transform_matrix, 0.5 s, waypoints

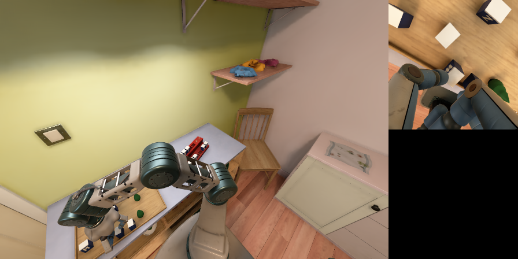R 361 264 891, 6 -4 -100, -25 -97 2, 26, tips 0 -22 158, -23 0 98, 0 22 157, -21 0 125. Base. Camera 6 108 1576, 61 -50 -62, -64 -77 0
matrix: 0.966 -0.251 0.061 0.361 -0.249 -0.968 -0.037 0.264 0.068 0.021 -0.997 0.891; gripper: 0.026; thumb: 0.000 -0.022 0.158; index: -0.023 0.000 0.098; middle: 0.000 0.022 0.157; ring: -0.021 0.000 0.125
base: 0.000 0.000 0.000

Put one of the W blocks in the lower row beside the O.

matrix: 0.980 -0.201 -0.005 0.364 -0.201 -0.980 0.003 0.262 -0.006 -0.002 -1.000 0.853; ring: -0.021 0.000 0.124
